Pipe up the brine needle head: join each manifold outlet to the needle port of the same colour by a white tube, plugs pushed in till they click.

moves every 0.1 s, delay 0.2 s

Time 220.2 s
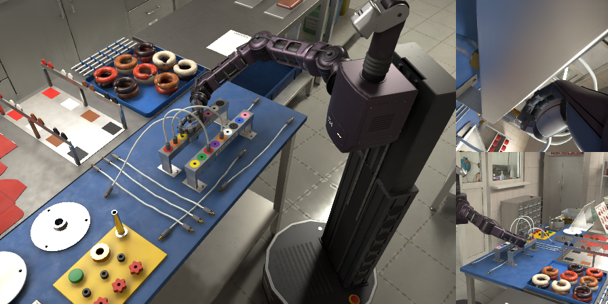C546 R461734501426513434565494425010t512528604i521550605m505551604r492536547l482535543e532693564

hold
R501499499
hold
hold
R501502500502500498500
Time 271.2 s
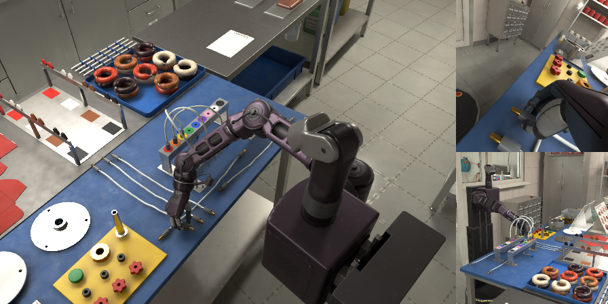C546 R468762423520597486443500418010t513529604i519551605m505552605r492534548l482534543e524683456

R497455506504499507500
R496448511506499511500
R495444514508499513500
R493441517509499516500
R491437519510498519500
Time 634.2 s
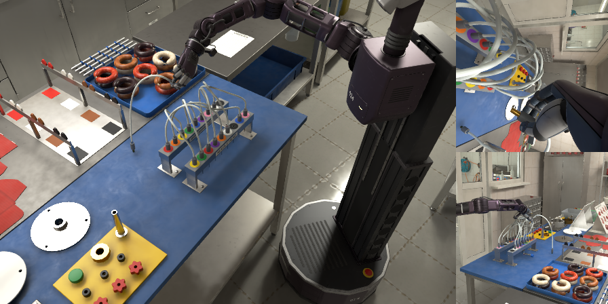C546 R457696514429570488517500401011t512525605i521548605m506549605r492536547l482535543e538658576

hold
Rt502518494m499492496
hold
R502499499
hold
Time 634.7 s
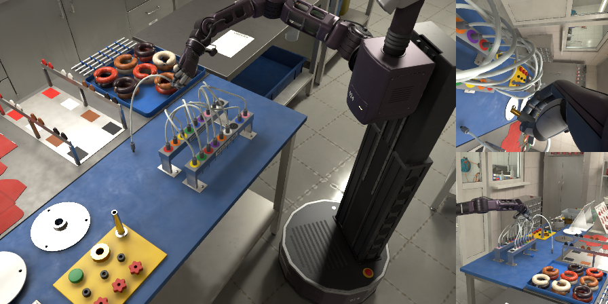C546 R457696514429570488517500401011t512526605i521548605m506549605r492536547l482535543e539658576

R503500502500499501500
R503502506499497503500
R506507513499494504500
R508512521499490506500
R510516530498486508500
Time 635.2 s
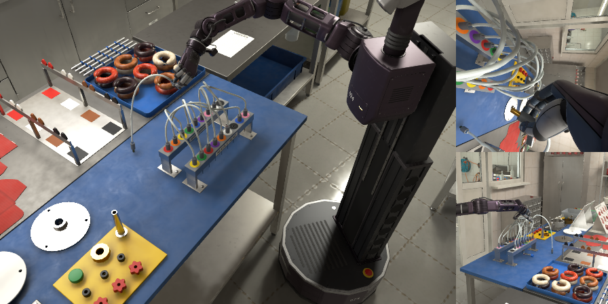C546 R458696515428568486519500402011t512526604i521548605m506549605r492536547l482535543e539659577

R512520537497483510500
R514523540496482511500
R516525540495482512500
R519526538494484512500t503520492i497491496m499491495
R523527537493486513500t503520493
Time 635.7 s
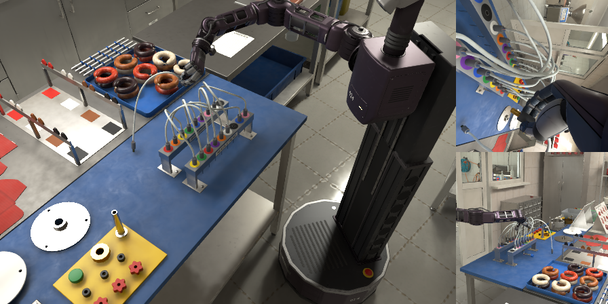C546 R463705530425556465543500410011t513526604i521548605m506549605r492536547l482535543e545672588

R526529534492488512500t503517494i498492497m499492496
R528530531492490512500t503518494i498490497
R528528525493492511500t502517494i499491497
R529525520493494510500
R529519511495496508500t501517494
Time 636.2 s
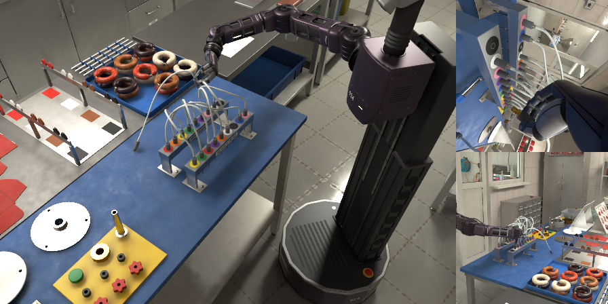C546 R474718547426536443560499420011t514526604i520549605m505549605r492536547l482535543e554684597

R528515504496497505500
R526509496498498503500
R525505490
R522501488
R519500488
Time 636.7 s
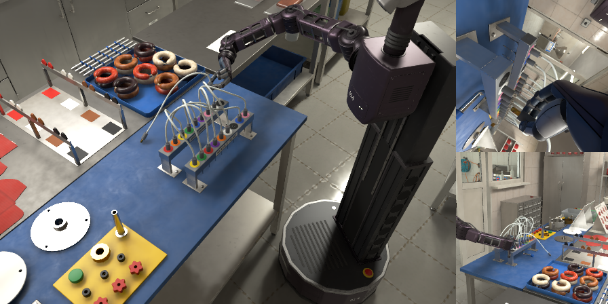C546 R487726550426524437565500424011t514526604i521549605m505549605r492536547l482535543e563688603

R514500491
R509500494500499500500
R505500497
R502500498
hold
